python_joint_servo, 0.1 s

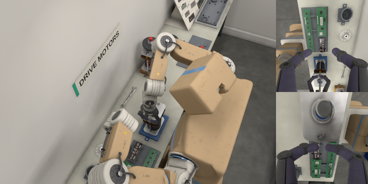R joints 114 -7 -102 109 -68 16 26, 272 -19 178, 0 0 -100, -100 -2 0, 12, tips 0 -14 130, 0 14 131. L joints 144 31 -112 127 -69 40 5, 296 220 316, 0 0 -100, 100 1 0, 46, tips 0 31 146, 0 -31 146. Torso joints 488. Base. Camera 3 551 1388, 28 -48 -83, -89 -45 -4
right.servo_j([1.987, -0.127, -1.786, 1.904, -1.193, 0.277, 0.451])
right.gripper.move(0.012)
right.move_thumb(0.000, -0.014, 0.130)
right.move_index(0.000, 0.014, 0.131)
left.servo_j([2.516, 0.549, -1.955, 2.209, -1.200, 0.692, 0.081])
left.gripper.move(0.046)
left.move_thumb(0.000, 0.031, 0.146)
left.move_index(0.000, -0.031, 0.146)
torso.move(0.488)
base.move(0.000, 0.000, 0.000)

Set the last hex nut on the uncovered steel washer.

right.servo_j([2.006, -0.120, -1.768, 1.905, -1.202, 0.301, 0.451])
right.gripper.move(0.011)
right.move_index(0.000, 0.014, 0.130)
